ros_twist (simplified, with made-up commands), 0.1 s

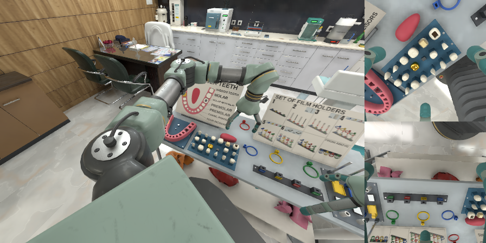R 436 -120 255, 0 0 -100, 0 100 0, 142, tips 0 -82 147, 71 41 147, -71 41 147. L 536 234 212, 0 0 -100, 26 -97 0, 119, tips 0 69 147, 58 -33 147, -58 -33 147. Base. Head 54 46. Camera 74 66 647, 40 57 -72, 81 -58 0

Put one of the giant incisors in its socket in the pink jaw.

right_twist: {linear: {x: 0.000, y: 0.000, z: 0.000}, angular: {x: 0.00, y: 0.00, z: 0.00}}
right_gripper: {position: 0.142}
right_thumb: {thumb_x: 0.000, thumb_y: 0.000, thumb_z: 0.000}
right_index: {index_x: 0.000, index_y: 0.000, index_z: 0.000}
right_middle: {middle_x: 0.000, middle_y: 0.000, middle_z: 0.000}
left_twist: {linear: {x: 0.033, y: 0.027, z: -0.024}, angular: {x: -0.02, y: 0.02, z: 0.35}}
left_gripper: {position: 0.097}
left_thumb: {thumb_x: 0.000, thumb_y: 0.000, thumb_z: 0.000}
left_index: {index_x: 0.000, index_y: 0.000, index_z: 0.000}
left_middle: {middle_x: 0.000, middle_y: 0.000, middle_z: 0.000}
cmd_vel: {linear: {x: 0.000, y: 0.000}, angular: {z: 0.00}}
head: {pan: 0.00, tilt: 0.00}
